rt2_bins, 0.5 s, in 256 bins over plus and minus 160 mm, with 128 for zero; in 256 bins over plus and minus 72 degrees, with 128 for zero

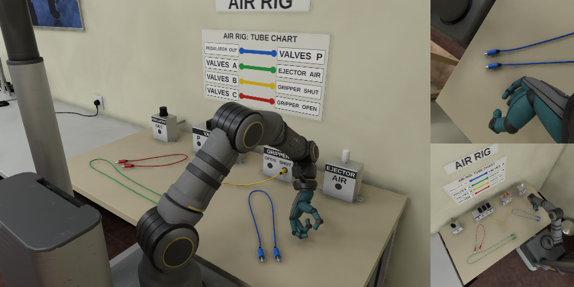R 391 -172 48, -43 -79 -43, -17 54 -82, 15, tips 14 20 91, 14 59 92, 6 36 62. Base. Camera -291 -419 602, 71 58 -40, 63 -78 -3

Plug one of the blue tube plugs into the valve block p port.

0 109 169 134 184 148 156 208 128 128 128 128 128 128 128 128 128 128 128 128
